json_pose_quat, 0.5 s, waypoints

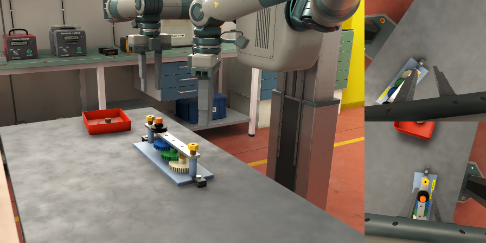R 475 -81 1008, 0 0 -100, -100 -1 0, 37. L 474 263 994, 1 0 -100, 66 75 0, 43. Base. Camera 958 1064 1286, -44 -84 -30, -89 46 0
{"right": {"position": [0.475, -0.081, 1.008], "rotation": [0.001, 0.709, -0.705, 0.001], "gripper": 0.037}, "left": {"position": [0.474, 0.263, 0.994], "rotation": [0.003, 0.356, 0.935, 0.001], "gripper": 0.043}, "base": [0.000, 0.000, 0.000]}

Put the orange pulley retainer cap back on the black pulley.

{"done": true}
